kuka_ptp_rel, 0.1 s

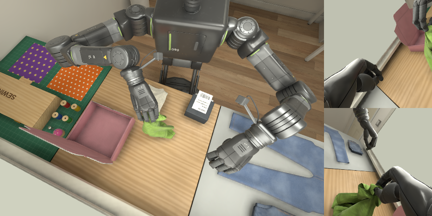R joints 97 50 -69 132 63 -68 50, 445 -72 259, 26 17 -95, 76 57 31, 0, tips 14 47 121, 17 60 126, 3 57 125, -13 51 122, -28 54 109. L joints 78 48 -45 104 80 -67 4, 555 155 260, 22 -21 -95, -68 67 -30, 0, tips 15 -60 118, 24 -52 121, 3 -53 123, -12 -51 122, -28 -53 110. Torso joints 207. Base. Camera 613 -1 779, -36 -8 -93, -19 98 -1

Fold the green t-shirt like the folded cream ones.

; hold
